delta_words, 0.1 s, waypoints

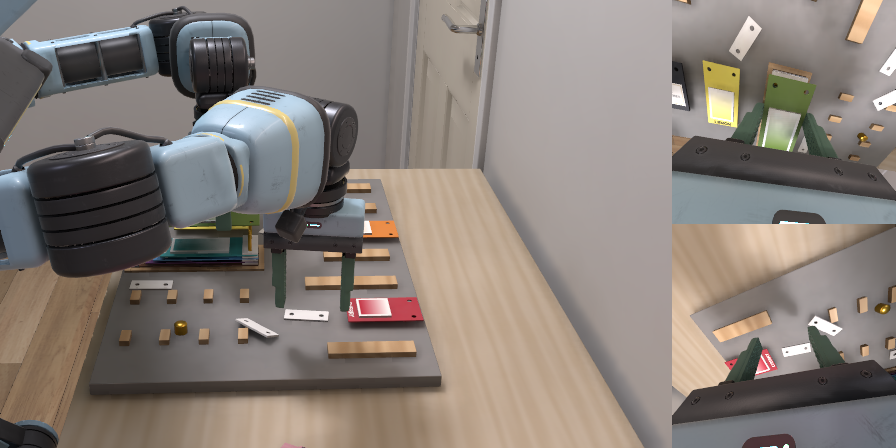R -13 527 883, -1 100 0, -100 -1 6, 65. L -141 517 1092, 1 100 0, 7 0 -100, 55. Base. Camera 1410, 1 44 90, 100 -3 0

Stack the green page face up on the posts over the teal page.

R left 1 away 1 tipaway 0 L left 3 down 3 tipaway 0 close 10 B500500500
